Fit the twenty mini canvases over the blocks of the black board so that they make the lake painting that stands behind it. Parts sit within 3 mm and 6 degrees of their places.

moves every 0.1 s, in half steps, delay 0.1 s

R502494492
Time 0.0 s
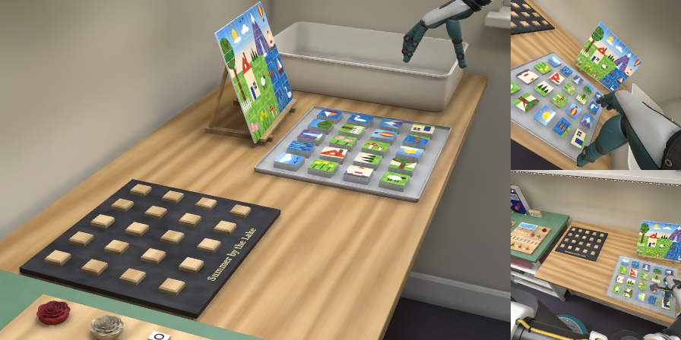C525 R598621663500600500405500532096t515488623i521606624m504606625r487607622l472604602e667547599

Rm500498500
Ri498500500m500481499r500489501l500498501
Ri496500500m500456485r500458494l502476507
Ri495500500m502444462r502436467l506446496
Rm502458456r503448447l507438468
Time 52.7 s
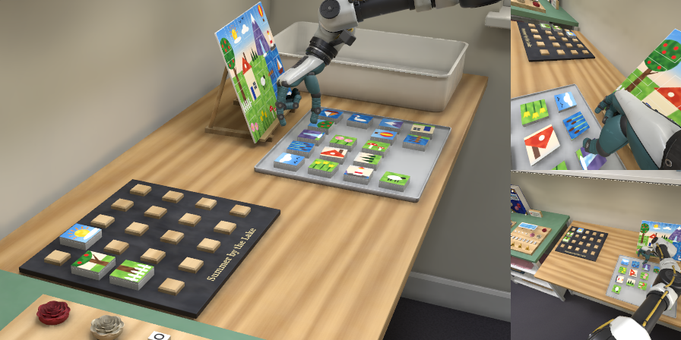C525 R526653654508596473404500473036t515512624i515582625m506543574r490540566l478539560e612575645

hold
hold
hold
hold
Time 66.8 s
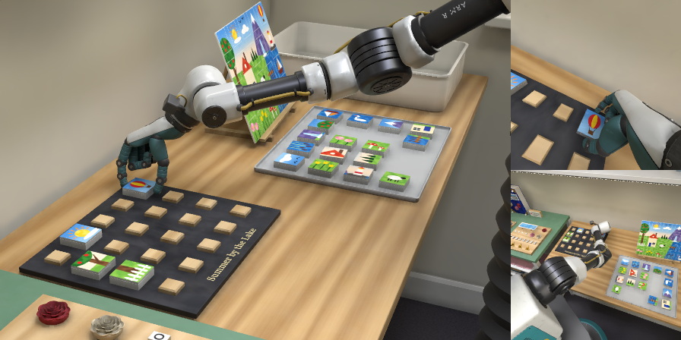C525 R448663589490596475407500538037t515512624i515582626m506545564r490543558l478542552e556599585

R509458496500496500500m500499507r500498505l500499503
R522462495500486500500m500500506r500499504l501498505
R537470491500472500500t500501500m500500504r500498503
R555482487500456500500r500499503
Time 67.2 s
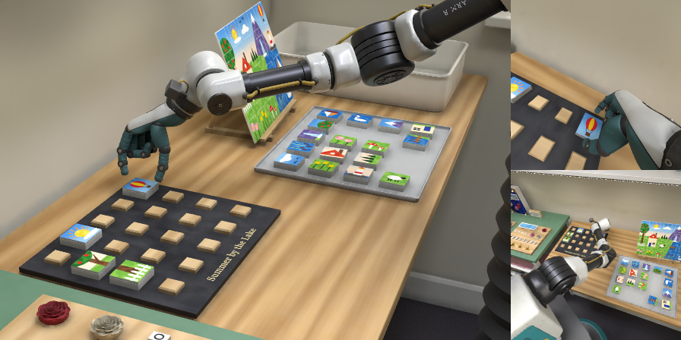C525 R450656588490596474406500534036t515511624i515582626m506543571r490541562l478540556e558597592

R566492483500446500500m500500502r500500502l500500502
R570496484500440500500r500500502
R567496486500440500500
R564496491498440500500
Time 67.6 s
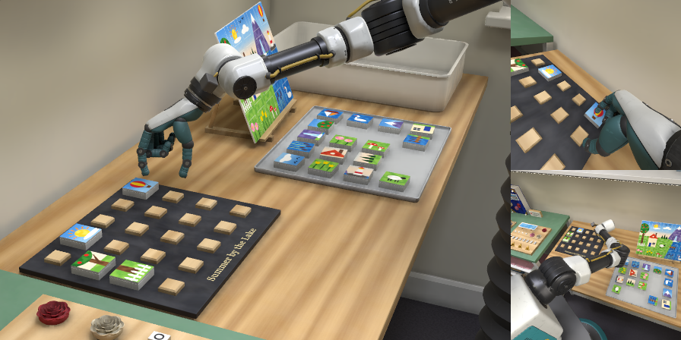C525 R462655586499596473400500501036t515512624i515582626m506543574r490540565l478539559e564587608

R561494494498442500500l501500500
R560494498500442500500
R560494500500440500500
R563494503500434500500
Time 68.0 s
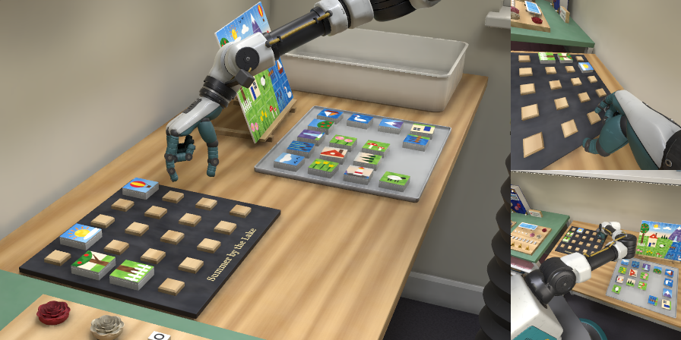C525 R474655585511596475408500461036t515512624i515582626m506543574r490540566l479539559e563572615

R572492509498422500500
R578492517500412500500
R581494524498406500500
R579494532500406498500
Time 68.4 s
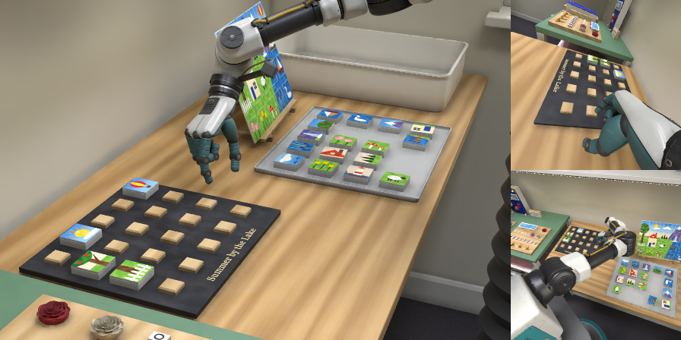C525 R488655588522596484440500420036t515512624i515582626m506543574r490540566l479539559e561572614

R577496539500404498500
R574494551500402498500
R572496559499402498500
R568496568500402498500
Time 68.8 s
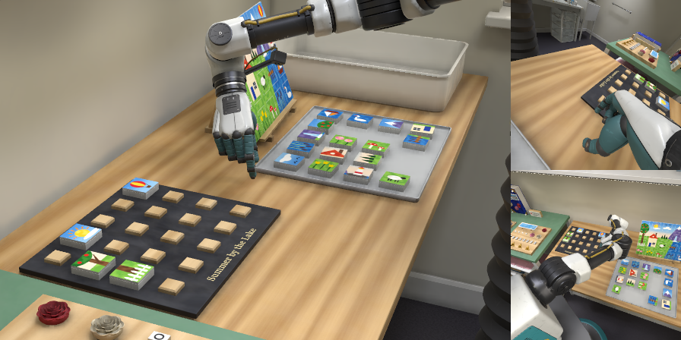C525 R503655597527596501502500400036t515512624i515582626m506543574r490540566l479539559e559579608

R564496575500402498500
R560498583500404498500
R554504583500412498500
R543512576500424498500
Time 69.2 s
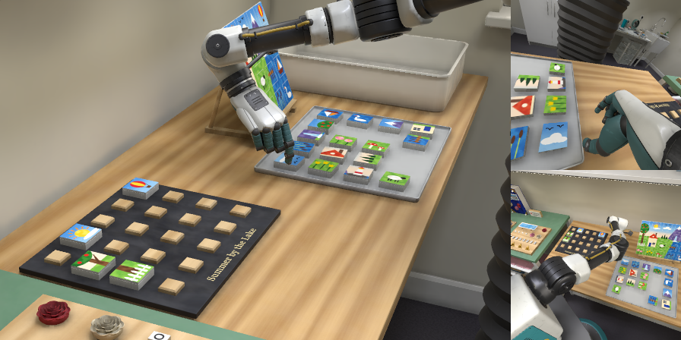C525 R514655613521596517564500423036t515512624i515582626m506543574r490540566l479539559e559582606

R531520559502444499500
R522520538502464500500
R512512519502480500500
R506502508
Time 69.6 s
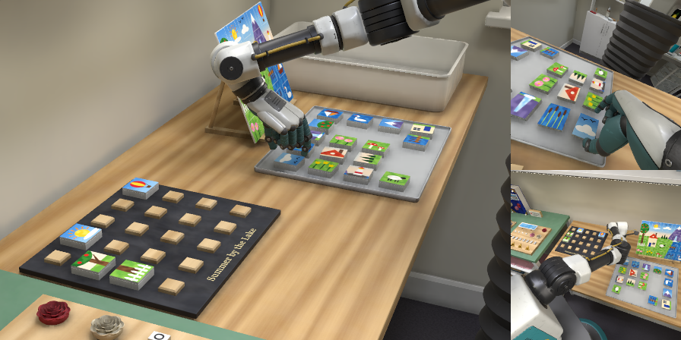C525 R520659626512596524589500455036t515512624i515582626m506543574r490540566l479539559e562584608

R504498499500498500500
hold
hold
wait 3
R505494495
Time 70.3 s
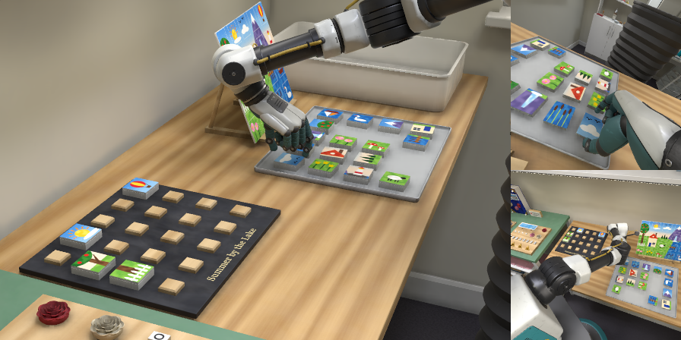C525 R520660628511596525591500459036t515512624i515582626m506543574r490540566l479539559e563585607

hold
hold
R503494497
hold
R503496497
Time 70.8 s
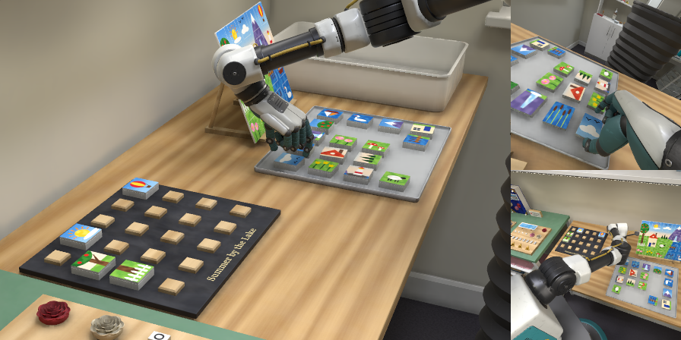C525 R520660627511596525591500459036t515512624i515582626m506543574r490540566l479539559e563585608

R503502497
R503512495
R503520495
R505524495t500503500i500497500
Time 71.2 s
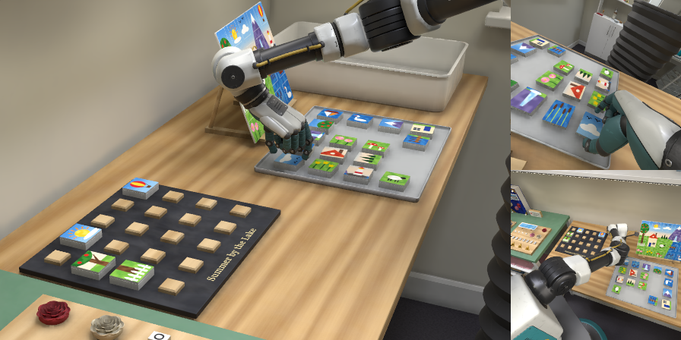C525 R520662627511596525591500459036t515512624i515582626m506543574r490540566l479539559e562587606

R505518495t500505500i500495500
hold
R503498497t500501500i500498500
Rt501510499i501490499m500500498r500500499l500500499
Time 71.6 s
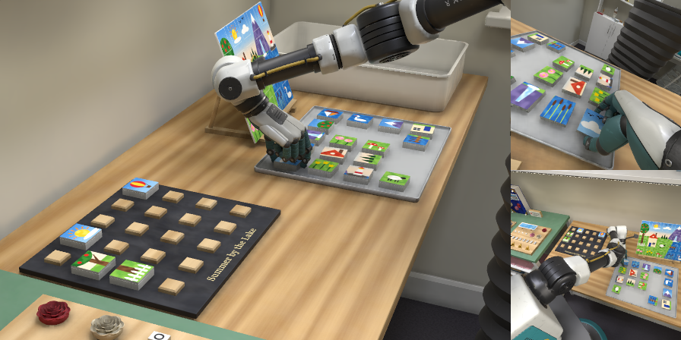C525 R520666627511596525591500459031t515515625i515578626m506543574r490540566l479539559e561591602

Rt501519496i502481496m500500497r500500497l500500497
Rt501523495i502478495m500500497
Rt501519496i502482496m500500497r500500497
R505490497t501516497i502484497m500500497r500500497l501501498
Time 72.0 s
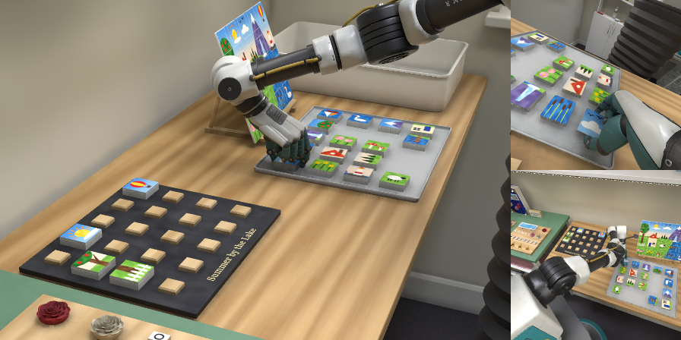C525 R520666627511596525591500459028t515517624i515576625m506543572r490540563l479539557e561591601

R504482499t500514498i501486498m500500497l501501498
R504472499t501512498i501487498m500500497r500500497l501501498
R505462497t501511499i501489499m500500497r500501497l500500498
R503456488500504500500t501510499i501490499m500500497l500500498
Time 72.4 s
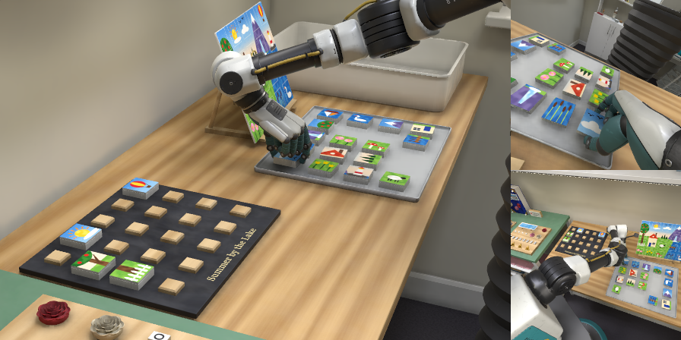C525 R520663627511596525591500459028t515517624i515577625m506544568r490540560l479540554e562589604

R499452469500512500500t500509499m500500497r500501497l500500498
R491456444500522500500i500491499m500500497l500501498
R480466415500536500500t500508499m500501498r500501498
R468478395500552500500i501492499r500502499
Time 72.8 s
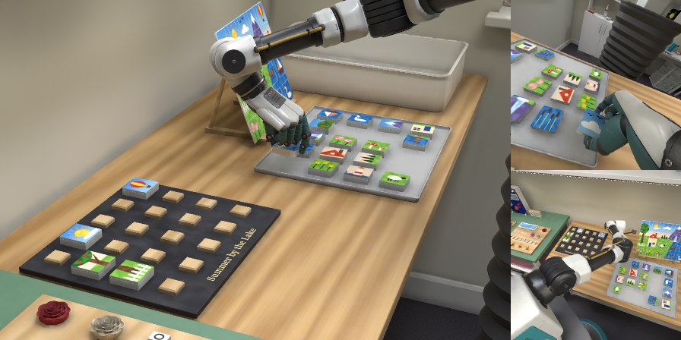C525 R519655620514596524586500449029t515517624i515577626m506544564r490541557l478541552e562581610

R456490384500568500500t500507499
R447496386500580500500m500500501r500501501
R442496401500588502500l500500501
R438496423500592502500t501509499
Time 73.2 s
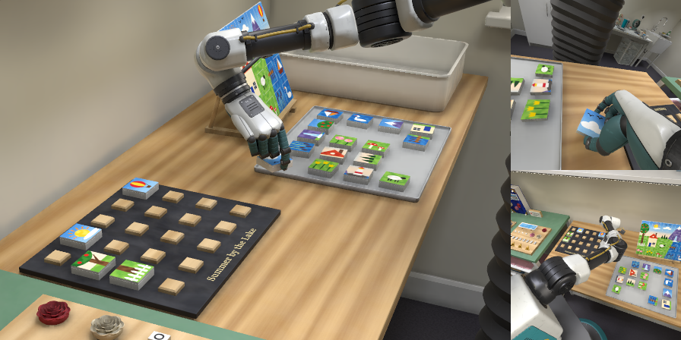C525 R509654597524596515552501415029t515516624i515577626m506544564r490543557l478541551e558584604

R436496443500596502500i501491499
R435498462500598502500t501510499m500501499r500500499l500500499
R435496480500598502500
R434496492500596502500
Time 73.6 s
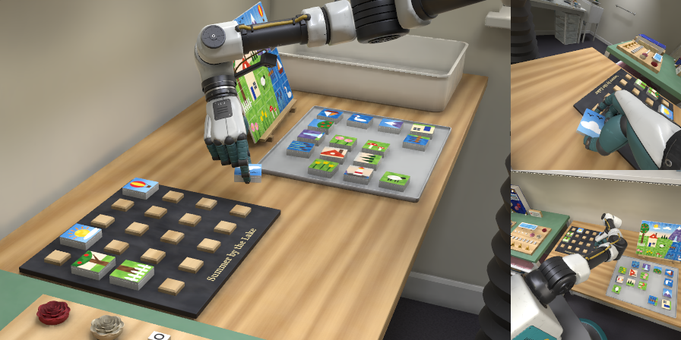C525 R496653586528596497489501401029t515516624i516577626m506545564r490543557l478541552e557583604

R435496503500594502500
R437498513501592502500
R439498524501592502500
R440496528501588502500
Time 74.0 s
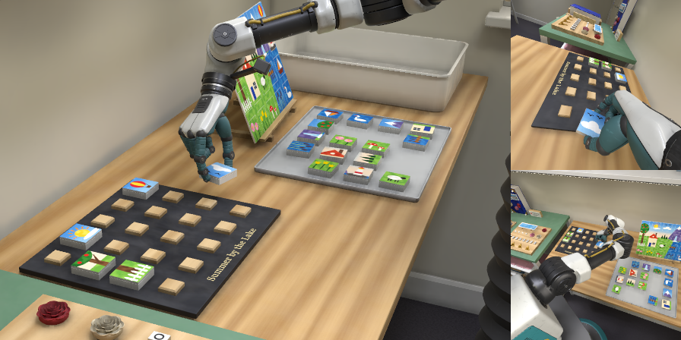C525 R482653586521596481431501428030t515517624i516577626m506545563r490543556l478541551e560576611

R447496530501580502500
R454498530503570503500
R457498531503564503500
R460496529501560502500
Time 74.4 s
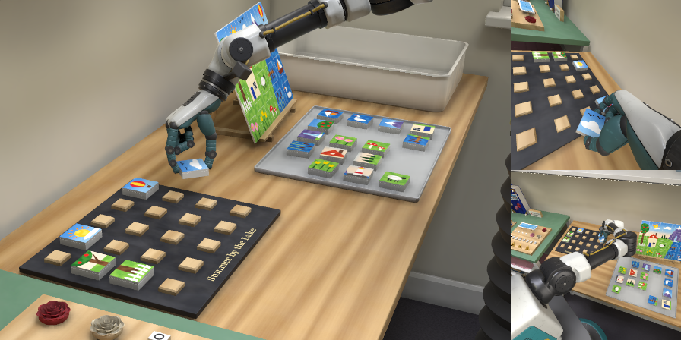C525 R471653591508596473404501473030t515517624i516577626m506545563r490543556l478541551e562571615

R461496532501558502500
R461496534501558502500
R460498538502562500500
R458498539504564501500
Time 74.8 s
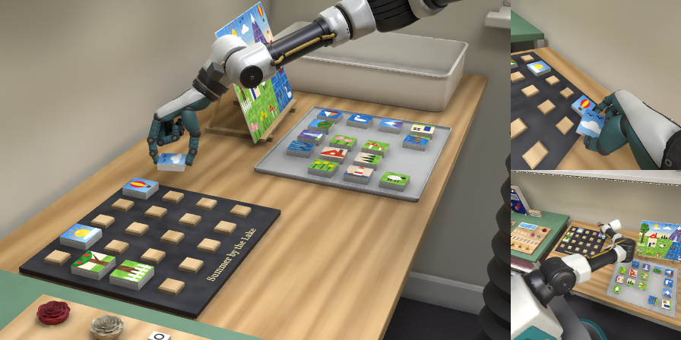C525 R462653598496596472401501514030t515517624i516577626m506545563r490543556l478541551e565579613

R460498538504560501500
R470498530504546501500
R483496520502530500500
R493496511502516500500
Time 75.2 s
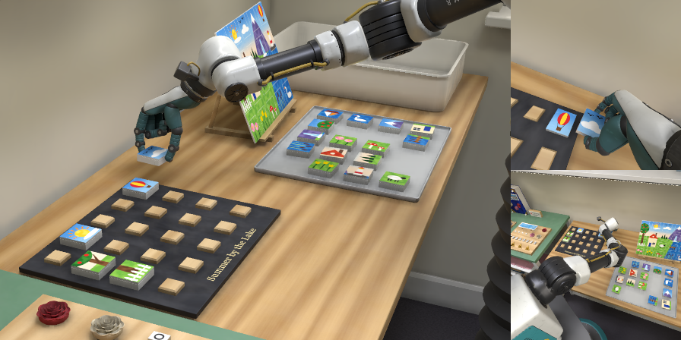C525 R453653604487596475413500549030t515517624i516577626m506545563r490543556l478541551e563590604

hold
hold
hold
R502496499
hold
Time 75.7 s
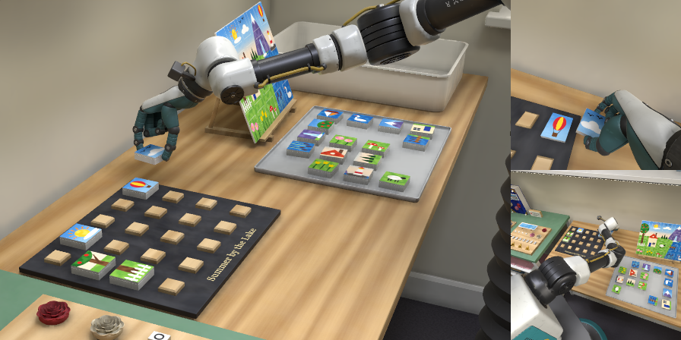C525 R453653606486596477415500553030t515517624i516577626m506545563r490543556l478541551e562591602

hold
B500500501
B505503510
B514508527
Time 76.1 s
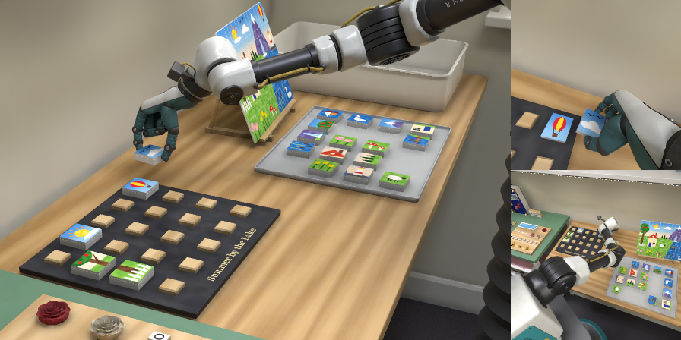C525 R452653605486596477415500553030t515517624i516577626m506545563r490543556l478541551e561592601

B522513543
B526516552
B524516549
B518511536
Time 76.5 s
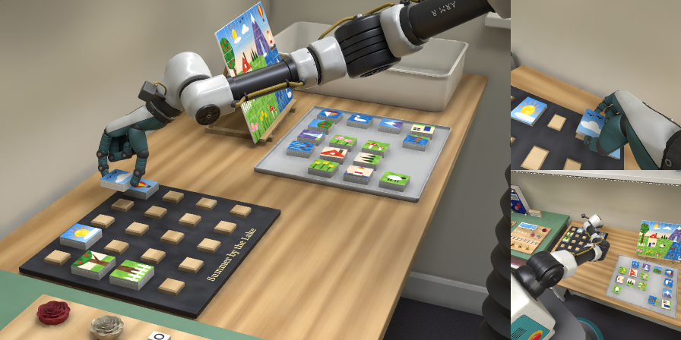C525 R439653569489596475409500541030t515517624i516577626m506545563r490543556l478541551e550592583

B508505517
hold
hold
Rt502509499i500491499
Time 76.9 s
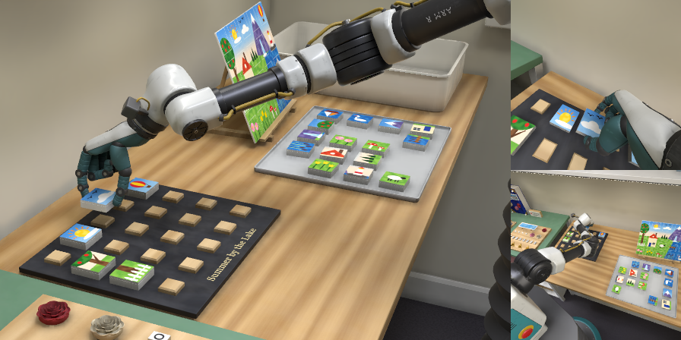C525 R436654557490596475407500537030t515517624i516577626m506545563r490543556l478541551e544591572

hold
hold
hold
Rt500508499i501492499l501500500
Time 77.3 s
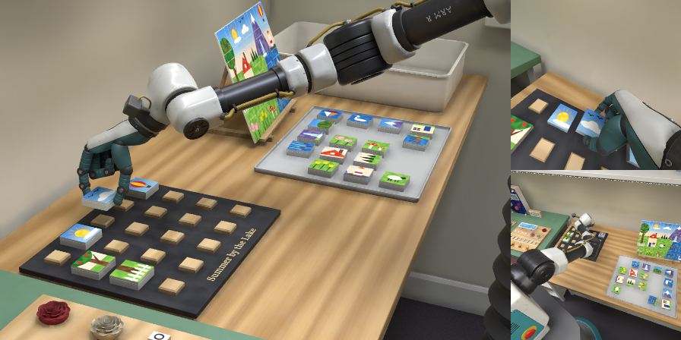C525 R436653557490596475407500537030t516516624i515577626m506545563r490543556l478541551e544592572

Rt499508499
Rm500499501l501500501
Rr499500501
hold
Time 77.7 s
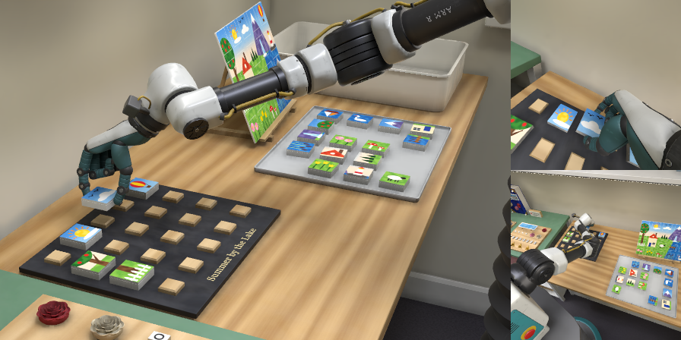C525 R436653557490596474407500537029t515516624i515577626m506545564r490543557l479541552e544592572

hold
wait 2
R502510500
R501522502
R502530500
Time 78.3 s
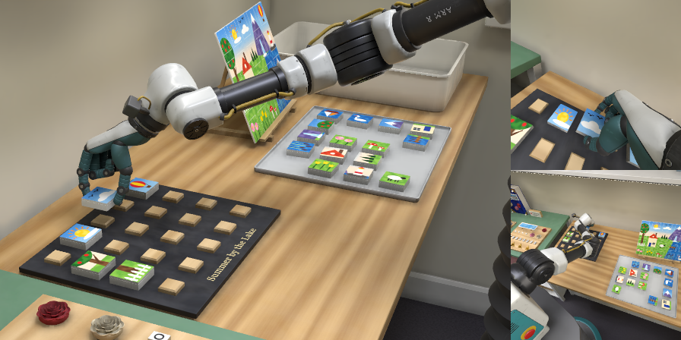C525 R436654557490596475407500537029t515516624i515577626m506544564r489542557l478541552e544592571

R502528500501498502500
R504528499
R504524499t500506499i501494499
R502516499t500502500i500498500
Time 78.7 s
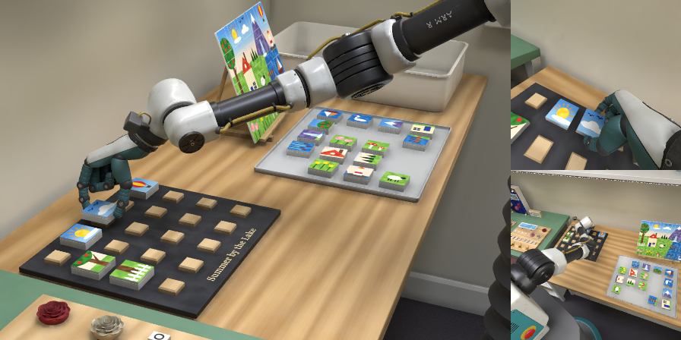C525 R436661558490596475407499536029t515516624i515577626m506544564r489542557l478541552e544596566

R504508499t500499500i500501500
Rt500497500i500503500
Rt500496500i500504500
R504496499
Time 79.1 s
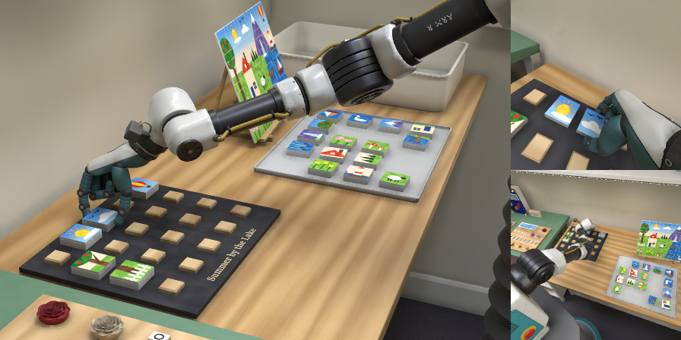C525 R436664558489596475407499536032t515515624i515579626m506544564r489542557l478541552e543597563

hold
Rt500498500
R504492499t500498500
R504482499
R502470499m500500502r500499502l500499501
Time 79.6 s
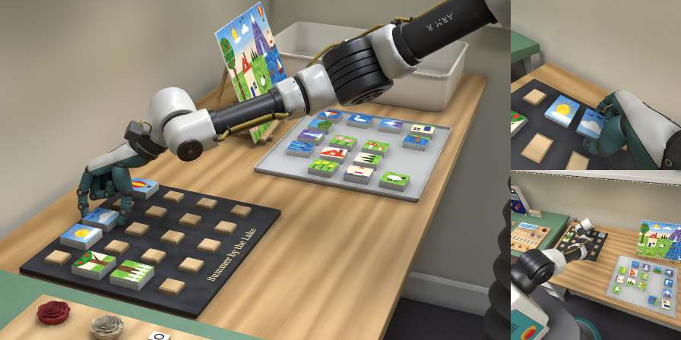C525 R436664558489596475407499536036t515512624i515582626m506544564r489542557l478541552e543597563

R503460497t500501500m500499505r500498503
R506456499502496499500t500501500m500500506r500499503l501497503
R506454499505488497500m500500506l501499505
R508462502509476496500m500500505r500500502
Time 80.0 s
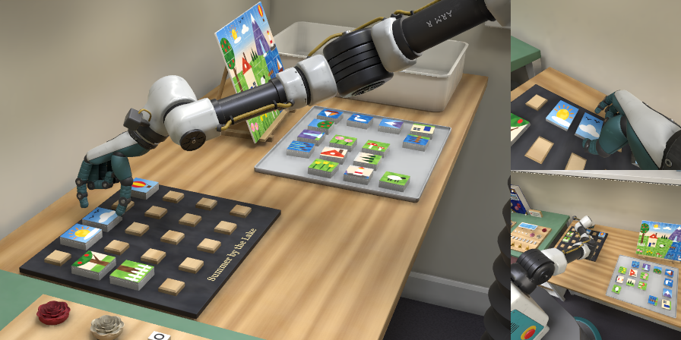C525 R436658558490596475407499536036t515511624i515582626m506544569r490541560l478540554e544594569

R512478501513464497500r500500502
R516492500517452496500m500500502r500500502l500500502
R518496500519446496500r500500502l500500502
R518494500521444499500r500500502
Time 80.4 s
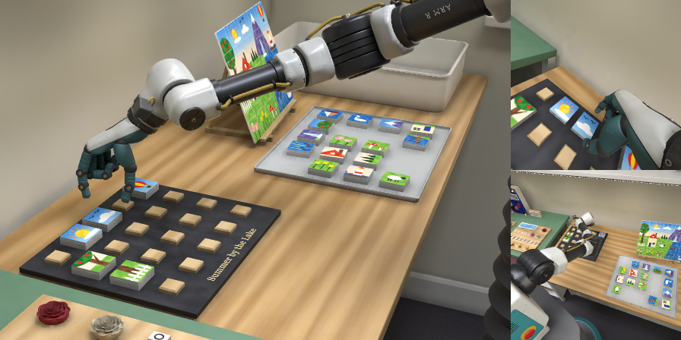C525 R438654558497598482401499513036t515512624i515582626m506544574r490541563l479539558e543589573

R518494502520446501500r500500502
R518494500518454502500
R514494501514464503500
R511496498510478502500r500499501
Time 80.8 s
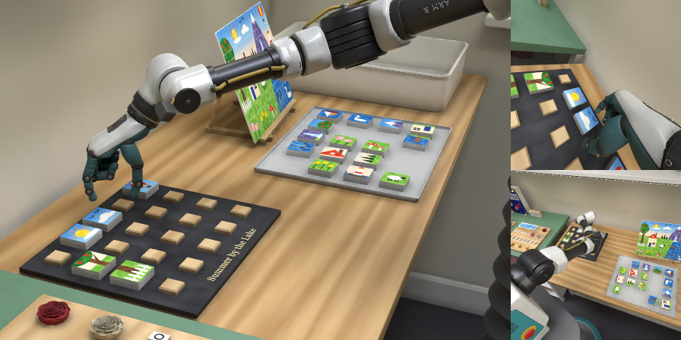C525 R441653559501600496403500477036t515512624i515582626m506544574r490541565l478539560e542585576

R506496499504488501500
R507496498502496500500
hold
hold
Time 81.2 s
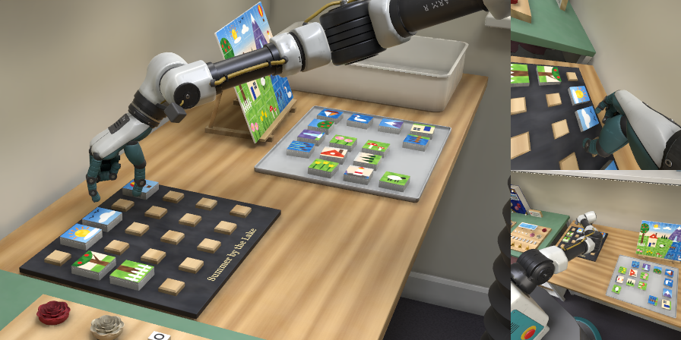C525 R442654560500600500406500466036t515512624i515582626m506544574r490540566l478539560e542584576

hold
B499501497
B494502489
R504494499 B487505477
